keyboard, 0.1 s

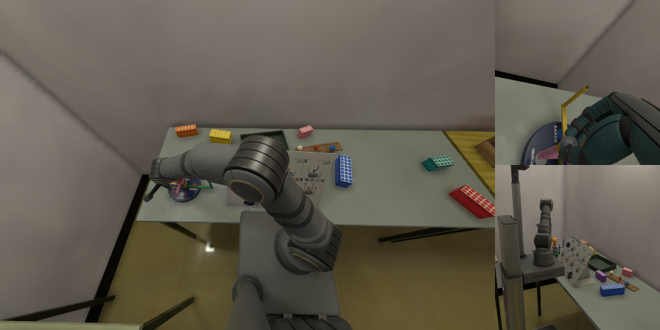R -312 596 264, 3 99 -11, -73 10 68, 10, tips 13 26 104, 18 48 105, 3 49 105. Base. Camera 752, 0 86 52, 100 0 0

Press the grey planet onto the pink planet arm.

> x10 index 0 1 1 middle 0 -1 -1
